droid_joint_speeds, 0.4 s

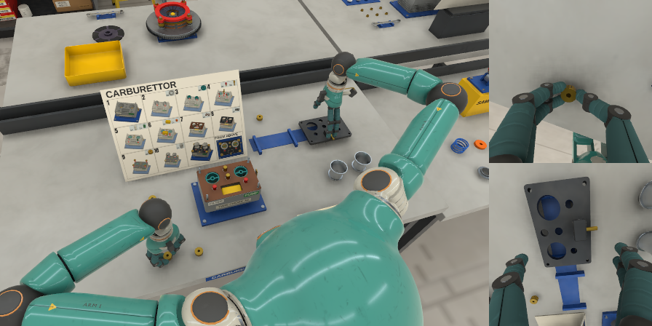R joints 86 106 -69 101 -75 80 39, 435 -482 91, 0 1 -100, -92 39 1, 126, tips 0 -75 146, 12 74 146, -12 74 147. L joints 94 78 -76 138 -95 80 -4, 346 204 19, -1 1 -100, 7 -100 -1, 13, tips 0 15 145, 12 -15 146, -12 -15 146. Torso joints 412. Base. Camera -35 287 932, 45 -40 -80, -60 -80 6

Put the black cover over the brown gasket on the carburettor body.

[-0.14, -0.03, -0.08, -0.19, 0.02, -0.16, -0.20, 0.00, 0.000, 0.000, 0.000, 0.000, 0.000, 0.000, 0.000, 0.000, 0.000, 0.00, 0.00, 0.00, 0.00, 0.00, 0.00, 0.00, 1.00, 0.000, 0.000, 0.000, 0.000, 0.000, 0.000, 0.000, 0.002, 0.000, 0.000, 0.000, 0.000, 0.000]
